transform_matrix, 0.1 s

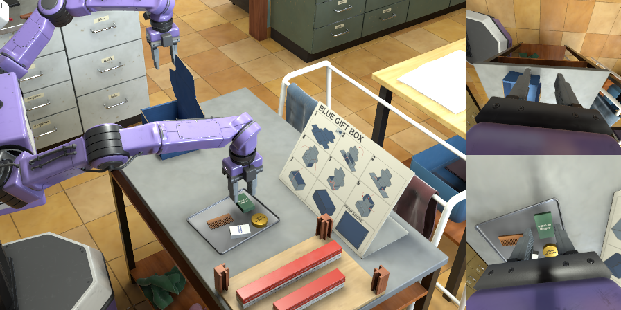R 630 -357 49, 0 0 -100, 99 16 0, 44. L 580 193 164, -1 -2 -100, 100 7 -1, 49. Base. Camera 204 -1449 1140, 27 73 -63, 93 -35 -1
right matrix: -0.158 0.987 -0.002 0.630 0.987 0.158 0.000 -0.357 0.000 -0.002 -1.000 0.049; gripper: 0.044
left matrix: -0.069 0.998 -0.006 0.580 0.997 0.069 -0.019 0.193 -0.018 -0.007 -1.000 0.164; gripper: 0.049
base: 0.000 0.000 0.000

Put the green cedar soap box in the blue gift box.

right matrix: -0.161 0.987 0.000 0.631 0.987 0.161 0.001 -0.359 0.001 0.000 -1.000 0.019
left matrix: -0.069 0.998 -0.006 0.581 0.997 0.069 -0.018 0.193 -0.018 -0.007 -1.000 0.164
